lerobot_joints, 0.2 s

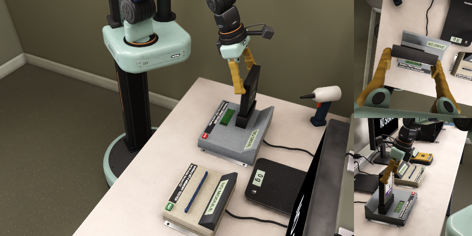R joints -16 30 82 18 51 151, 430 162 183, 22 31 -93, 60 -79 -12, 92. Torso joints 591. Camera 990 -313 669, -67 32 -66, 44 90 0
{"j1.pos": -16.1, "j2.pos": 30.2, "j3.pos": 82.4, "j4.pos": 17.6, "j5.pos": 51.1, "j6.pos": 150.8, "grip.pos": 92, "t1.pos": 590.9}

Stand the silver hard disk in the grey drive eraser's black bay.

{"j1.pos": -15.8, "j2.pos": 30.1, "j3.pos": 82.8, "j4.pos": 17.5, "j5.pos": 50.5, "j6.pos": 150.4, "grip.pos": 83, "t1.pos": 591.1}
